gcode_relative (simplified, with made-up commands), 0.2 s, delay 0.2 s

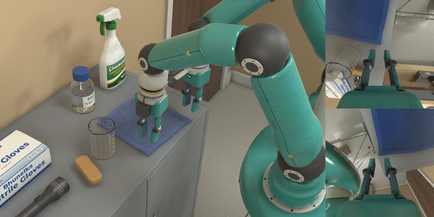R 410 74 76, 2 -1 -100, 97 -25 3, 24. L 434 263 82, 3 0 -100, -100 -3 -3, 24. Camera 9 939 803, 39 -68 -62, -85 -53 4

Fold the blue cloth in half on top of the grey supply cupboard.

T1 G91 G1 X0.3 Y0.0 Z-5.8 A-0.1 B0.0 C0.7 S24.3
T2 G91 G1 X0.1 Y-0.4 Z-6.3 A0.0 B-0.1 C-1.4 S23.5
